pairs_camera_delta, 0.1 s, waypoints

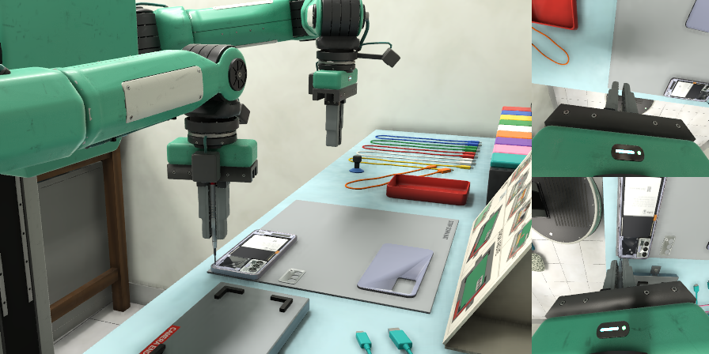R -69 70 796, 0 96 26, 99 4 -16, 8. L 120 -68 1037, -1 96 27, -40 24 -88, 8. Base. Camera 337, 0 -97 -26

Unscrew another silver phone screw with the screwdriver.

R: position x=-2 y=+18 z=+3 rotation rx=-0.2 ry=-0.7 rz=-0.1 grip=-8 | L: position x=+0 y=+0 z=+0 rotation rx=-0.3 ry=+0.1 rz=+0.0 grip=+1 | base forward=+0 left=+0 turn_left=+0.0
